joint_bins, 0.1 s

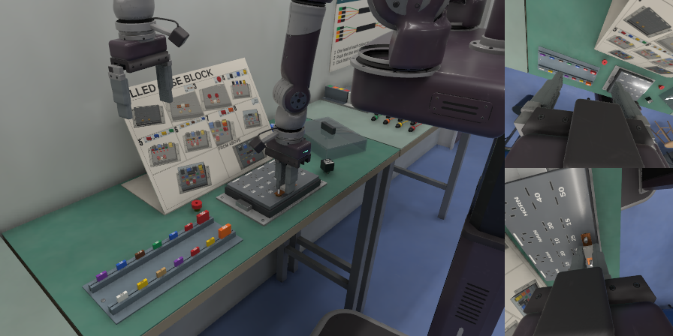R joints -52 57 38 77 -2 8 154, 284 96 53, 1 0 -100, -99 17 -1, 17. L joints 17 41 6 96 0 37 -17, 478 318 284, 0 0 -100, 0 -100 0, 94. Torso joints 881. Base. Camera -96 810 554, 48 -72 -49, -83 -56 1

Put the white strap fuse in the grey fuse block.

128 127 128 128 128 129 127 86 128 128 128 128 128 128 128 255 128 128 128 128
